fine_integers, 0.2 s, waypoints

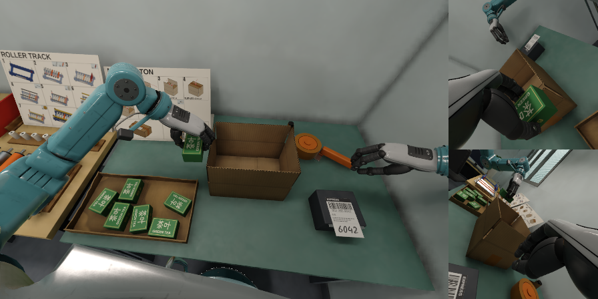R 463 -287 207, 13 40 -91, 27 87 42, 6, tips 15 37 124, 21 57 126, 4 58 125. L 429 165 231, 13 2 -99, -17 99 0, 46, tips 15 -15 124, 21 -76 125, 4 -76 125. Base. Head 12 52. Camera 132 16 624, 60 13 -79, 21 -98 0
46284,-28684,20736,4566,29709,6556,566,1537,3667,12412,2106,5709,12553,397,5758,12550,42897,16524,23066,-2576,29973,185,4637,1545,-1497,12418,2114,-7629,12523,386,-7639,12525,0,0,0,2100,9083

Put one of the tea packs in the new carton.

46278,-28695,20740,4567,29701,6580,576,1518,3611,12369,2103,5776,12484,398,5778,12496,45652,10839,23942,-2300,29914,139,3148,1607,-3085,12150,2091,-6590,12352,399,-6962,12351,-6,-1,-3,2078,9071
